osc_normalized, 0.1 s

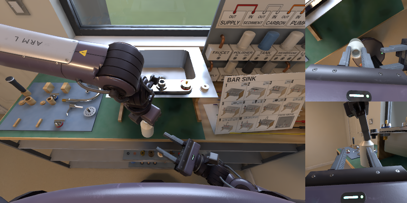R 291 -39 183, 46 87 19, 88 -47 0, 50. L 367 19 216, 17 -12 -98, -60 -80 0, 25. Base. Head 0 53. Camera 128 -1 647, 60 0 -80, 0 -100 0

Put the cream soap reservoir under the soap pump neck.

[0.052, 0.026, -0.014, -0.051, 0.034, -0.045, -0.24, -0.003, 0.001, 0.000, -0.006, 0.001, -0.007, 1.00, 0.000, 0.000, 0.000, 0.000, 0.000]
